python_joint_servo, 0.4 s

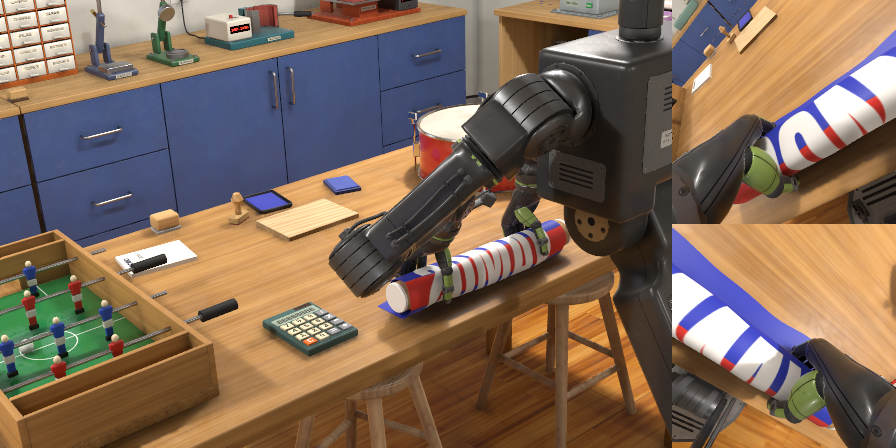R joints 36 37 -64 111 45 -92 62, 335 -124 32, -55 0 -84, 84 0 -55, 44, tips 16 15 124, 21 73 125, 4 75 125, -13 76 122, -28 80 109. L joints 32 43 -71 124 18 -85 73, 344 136 32, -19 1 -98, -98 -1 19, 44, tips 16 -15 125, 21 -73 125, 4 -74 125, -12 -78 121, -28 -79 109. Torso joints 456. Base. Camera -843 1207 851, 75 -54 -39, -60 -79 -6
right.servo_j([0.633, 0.637, -1.114, 1.934, 0.781, -1.609, 1.088])
right.gripper.move(0.044)
right.move_thumb(0.016, 0.015, 0.124)
right.move_index(0.021, 0.073, 0.125)
right.move_middle(0.004, 0.075, 0.125)
right.move_ring(-0.013, 0.076, 0.122)
right.move_little(-0.028, 0.080, 0.109)
left.servo_j([0.558, 0.756, -1.241, 2.158, 0.322, -1.476, 1.283])
left.gripper.move(0.044)
left.move_thumb(0.016, -0.015, 0.125)
left.move_index(0.021, -0.073, 0.125)
left.move_middle(0.004, -0.074, 0.125)
left.move_ring(-0.012, -0.078, 0.121)
left.move_little(-0.028, -0.079, 0.109)
torso.move(0.456)
base.move(0.000, 0.000, 0.000)

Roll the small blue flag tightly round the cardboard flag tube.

right.servo_j([0.631, 0.635, -1.115, 1.928, 0.782, -1.607, 1.088])
right.gripper.move(0.028)
right.move_thumb(0.016, 0.027, 0.123)
right.move_index(0.021, 0.067, 0.124)
right.move_middle(0.004, 0.071, 0.125)
right.move_ring(-0.013, 0.074, 0.121)
right.move_little(-0.027, 0.077, 0.109)
left.servo_j([0.557, 0.757, -1.240, 2.158, 0.320, -1.471, 1.283])
left.gripper.move(0.025)
left.move_thumb(0.016, -0.027, 0.123)
left.move_index(0.021, -0.065, 0.124)
left.move_middle(0.004, -0.067, 0.124)
left.move_ring(-0.012, -0.076, 0.121)
left.move_little(-0.028, -0.077, 0.109)
